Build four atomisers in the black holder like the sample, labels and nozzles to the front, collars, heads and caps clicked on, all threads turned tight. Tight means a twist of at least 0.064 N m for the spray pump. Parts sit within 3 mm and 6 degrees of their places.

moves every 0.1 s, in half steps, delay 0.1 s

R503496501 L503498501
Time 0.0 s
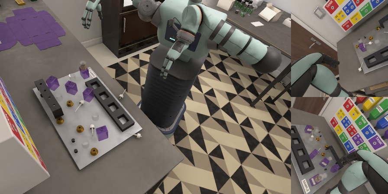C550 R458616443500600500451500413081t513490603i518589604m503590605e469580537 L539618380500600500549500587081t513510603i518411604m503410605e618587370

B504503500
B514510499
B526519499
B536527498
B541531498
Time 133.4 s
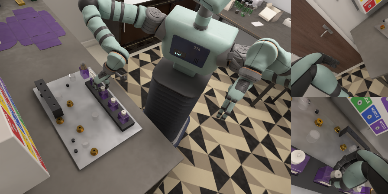C550 R472672393510598515407515467017t513524605i520554605m505554606e451602456 L585617338500600500550500587081t513510603i518411604m503410605e669593349

R504498502500414500500t500494500i500505500m500506500
R504498502500396500500t500496500m500505500
R504496502500390500500
R504496502500390500500
R504496502499390498500
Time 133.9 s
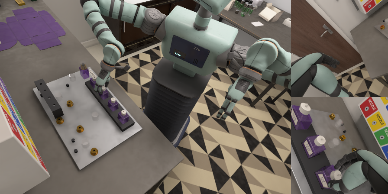C550 R473672394495598519464516408028t513519605i520559605m505560606e451604472 L585617338500600500550500587081t513510603i518411604m503410605e669593349

R504498502499390498500
R502496503497392499500m501500499
R500496504499392498500
R502498503499390498500
R502498503500390500500e494514466
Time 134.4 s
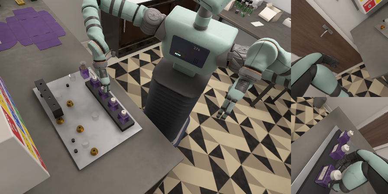C550 R473672394483598506560515421028t513519605i520559605m506560605e451605476 L585617338500600500550500587081t513510603i518411604m503410605e668593349

R500496504500390500500
R502496503500392500500
R502498503500392500500
R500498504500390500500
R500496504500398500500e501514436
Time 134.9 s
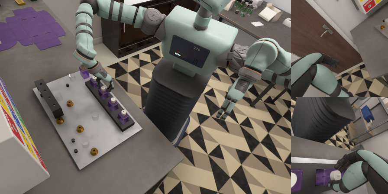C550 R473672394485598489599515501028t513519605i520559605m506560605e450609466 L585617338500600500550500587081t513510603i518411604m503410605e668593349

R499496503500436500500
hold
hold
R502498503501500502500
hold
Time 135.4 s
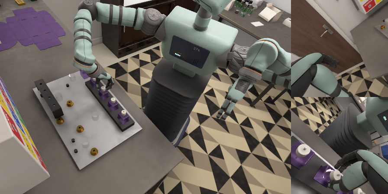C550 R473672394493598484587514547028t513519605i520559605m506560605e450611458 L585617338500600500550500587081t513510603i518411604m503410605e668593349

Rt500505499i500498500m500498500
Rt500507499i500496500m500496500
Ri500496500
Rt500504500i500496500m500496500
Rt500501500i500496500m500496500
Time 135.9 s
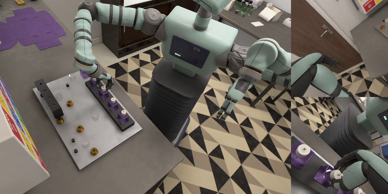C550 R473672394493598484587514548019t513524604i520556605m506556605e450611458 L585617338500600500550500587081t513510603i518411604m503410605e668593349

Rt500498500i500496500m500496500
Rt500500499i499500500m499500500
Rt501507498i499499499m500500499
Rt501513497i499497499m500497499
Rt501514496i499494498m500495498
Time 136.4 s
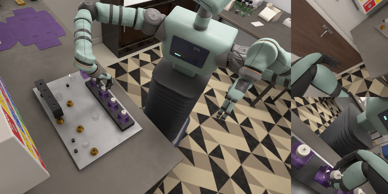C550 R473672394493598484587514548017t513525604i520554605m505554605e450611458 L585617338500600500550500587081t513510603i518411604m503410605e668593349

R501496502500508500500t501512497m500494498
R503496501500546500500
R504498500498586501500
R503496501498606501500
R502496499500610500500e503474555
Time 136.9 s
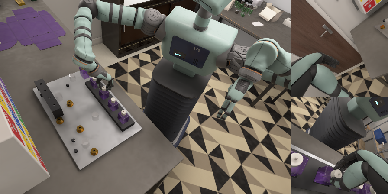C550 R473672394487598487598515516014t513527604i520553605m506554605e449610463 L585617338500600500550500587081t513510603i518411604m503410605e668593349

R501498497500610500500
R501498497498610501500
R501496497498610501500
R501496497497608499500
R500496500499608498500
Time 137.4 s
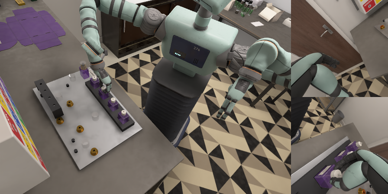C550 R473672394482598507555516418015t513526604i520553605m506554605e451603477 L585617338500600500550500587081t513510603i518411604m503410605e668593349

R500496500500608500500
R498496497498610501500
R496496498498612501500
R497496499498612501500
R498496501498610501500e498498427
